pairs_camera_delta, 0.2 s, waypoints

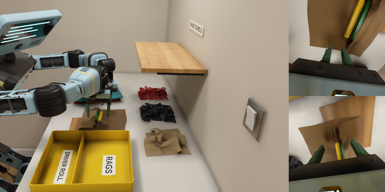R -223 88 1266, -6 91 41, -99 -2 -12, 84. L -204 36 1402, -6 91 40, -99 -1 -12, 30. Base. Camera 661, 5 -92 -40

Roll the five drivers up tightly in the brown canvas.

R: position x=-15 y=-7 z=+14 rotation rx=+0.0 ry=-0.5 rz=-0.2 grip=+26 | L: position x=+17 y=-1 z=+5 rotation rx=+0.3 ry=+0.2 rz=-0.3 | base forward=+0 left=+0 turn_left=+0.0
